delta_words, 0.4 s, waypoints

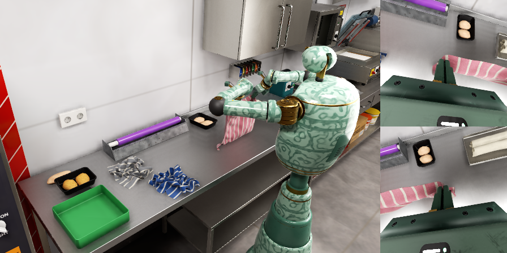R 432 801 1885, -39 81 45, 75 -1 67, 3. L 234 800 1711, -39 81 45, 75 -1 67, 2. Base. Camera 1105, 1 48 88, 100 -3 0

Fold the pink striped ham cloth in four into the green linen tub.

R right 24 down 16 near 26 tipnear 4 tipright 3 close 1 L right 24 down 17 near 27 tipnear 4 tipright 3 close 2 B500500500
